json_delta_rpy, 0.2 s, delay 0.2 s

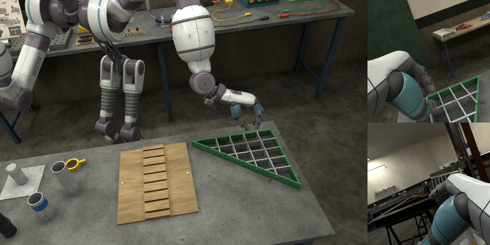R 659 30 487, 39 83 -41, 90 -24 38, 119, tips 21 -14 152, 30 130 154, 6 130 155. L 339 918 150, 11 36 -93, 47 -84 -28, 15, tips 21 -41 153, 34 -75 154, 10 -76 155. Base. Camera 1122 1021 890, -66 -32 -68, -37 93 -8

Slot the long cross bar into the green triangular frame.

{"left": {"position": {"x": -0.2, "y": -0.8, "z": 17.6}, "rotation": {"roll": 6.9, "pitch": -2.8, "yaw": -0.6}}}
